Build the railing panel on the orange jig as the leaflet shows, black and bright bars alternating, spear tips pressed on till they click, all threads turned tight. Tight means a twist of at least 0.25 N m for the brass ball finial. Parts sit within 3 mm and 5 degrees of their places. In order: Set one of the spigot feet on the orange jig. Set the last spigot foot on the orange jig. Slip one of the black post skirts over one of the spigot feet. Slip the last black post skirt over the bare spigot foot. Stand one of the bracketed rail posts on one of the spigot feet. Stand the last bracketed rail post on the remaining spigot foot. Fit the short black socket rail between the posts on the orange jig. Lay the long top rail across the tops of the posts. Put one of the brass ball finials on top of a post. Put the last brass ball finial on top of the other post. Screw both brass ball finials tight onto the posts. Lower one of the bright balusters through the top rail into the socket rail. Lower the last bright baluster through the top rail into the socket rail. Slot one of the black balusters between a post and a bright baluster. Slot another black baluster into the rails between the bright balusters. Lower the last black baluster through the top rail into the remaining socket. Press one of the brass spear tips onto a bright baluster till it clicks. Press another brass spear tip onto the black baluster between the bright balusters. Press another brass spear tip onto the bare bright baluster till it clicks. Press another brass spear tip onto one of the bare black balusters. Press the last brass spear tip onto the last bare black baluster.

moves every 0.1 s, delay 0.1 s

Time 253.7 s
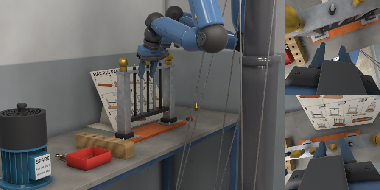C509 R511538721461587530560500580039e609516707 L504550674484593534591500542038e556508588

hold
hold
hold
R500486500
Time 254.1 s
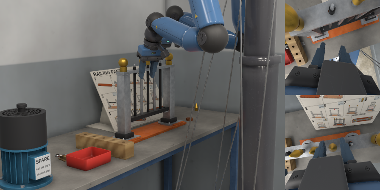C509 R511538721461587530560500580039e609516707 L504550674484593534591500542038e556508588

R500472500500500500506
R500468504500502500500
R501470512500504500500
R503479529500509500500
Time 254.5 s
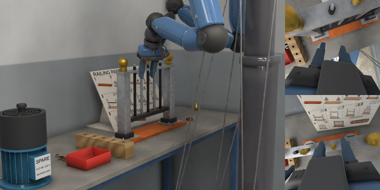C509 R512525723461587531562500578045e602516707 L504550674484593534591500542038e556508588

R506490544501514500500
R510498551501515500500
R512504553501515501500
R515509552501513501500
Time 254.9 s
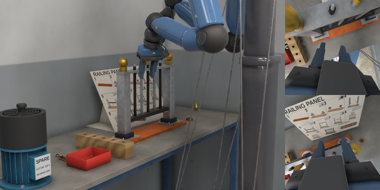C509 R516523744468586539578500563045e600516707 L504550674484593534591500542038e556508588

R518513550501511500500
R520518547501509500500
R522522544501506499500
R524526540501504499500
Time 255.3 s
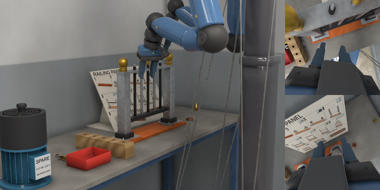C509 R525531765474586543585500552045e602516705 L504550674484593534591500542038e556508588

R525530537
R527533533500499500500
R528534530500497500500
R528536528
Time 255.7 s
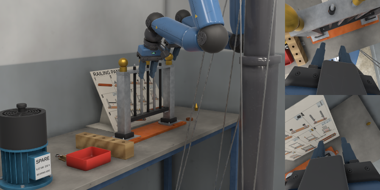C509 R537544780474586543585499553045e606516700 L504550674484593534591500542038e556508588

R528537527500499500500
R527537527500500500500
R527538528500502500500
R527538529500504500500
